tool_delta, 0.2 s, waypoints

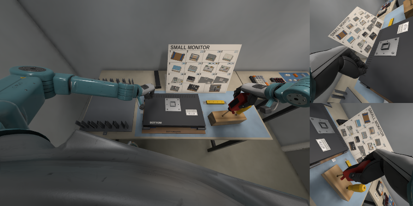R 411 436 282, 17 98 1, -26 4 96, 33, tips 31 23 124, 20 72 125, 4 69 125. L -24 538 380, 12 98 13, -63 18 -75, 0, tips 12 -41 123, 22 -47 125, 4 -50 125. Base. Head 16 58. Camera 663, 0 85 53, 100 0 0

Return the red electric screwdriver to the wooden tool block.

R504501520500501501485t495527492i500483495m501492497 L500500500t501500499i501497500m500501499 B500499500
